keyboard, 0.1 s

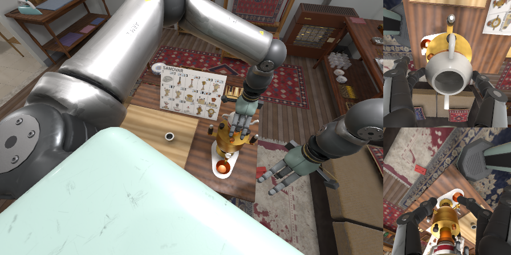R 324 534 157, -1 100 0, -82 -1 -57, 40, tips 0 -30 145, 23 103 129, 0 28 147, -23 102 129. L 203 543 376, 0 100 0, 27 0 96, 90, tips 0 58 145, 23 -79 145, 0 -50 147, -23 -79 145. Base. Head 35 58. Camera 875, 0 85 53, 100 0 0

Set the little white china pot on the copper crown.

L> r1 thumb 0 1 0 middle 0 -3 0
